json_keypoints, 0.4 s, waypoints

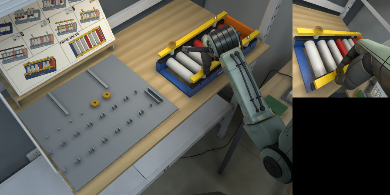R 478 84 113, 0 0 -100, 95 -32 0, 10, tips 17 35 148, 21 76 150, 8 54 76, -14 51 67. Base. Camera -195 378 855, 60 -7 -80, -12 -99 -1
{"arm": {"points": [477.8, 84.2, 232.5, 463.4, 88.7, 112.5, 492.3, 78.9, 112.6], "thumb": [16.9, 35.2, 148.1], "index": [20.7, 75.8, 149.6], "middle": [8.4, 53.9, 75.7], "ring": [-13.5, 51.3, 67.4]}, "base": [0.0, 0.0, 0.000]}

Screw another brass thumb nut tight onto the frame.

{"arm": {"points": [476.9, 84.4, 231.5, 462.0, 89.0, 111.5, 491.5, 78.7, 111.6], "thumb": [17.4, 34.1, 148.2], "index": [20.7, 77.2, 149.7], "middle": [8.3, 53.4, 76.1], "ring": [-13.5, 51.4, 67.3]}, "base": [0.2, 0.0, 0.000]}
